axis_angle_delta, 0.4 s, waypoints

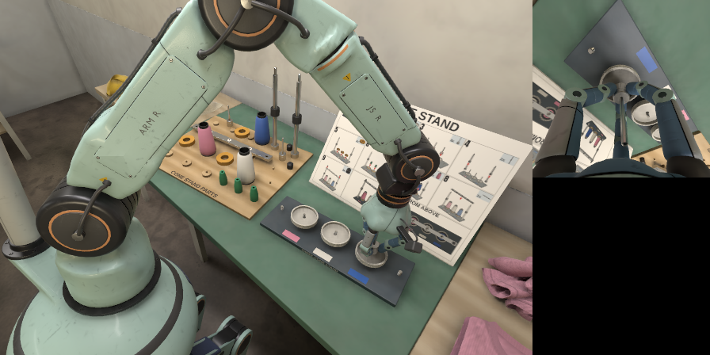R 299 -388 843, -1 0 -100, -27 96 0, 17, tips 0 -16 146, 14 8 146, -15 8 146. Base. Camera -157 -409 1397, 62 42 -66, 55 -84 -1

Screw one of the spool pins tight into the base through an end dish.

position: 0.0 0.0 -1.0; rotation: -0.14 0.99 -0.08 0.2; gripper: 0.2; thumb: 0.0 1.4 -0.7; index: -2.2 -1.1 -1.4; middle: 2.3 -1.0 -1.4
base: 0.0 0.0 0.0
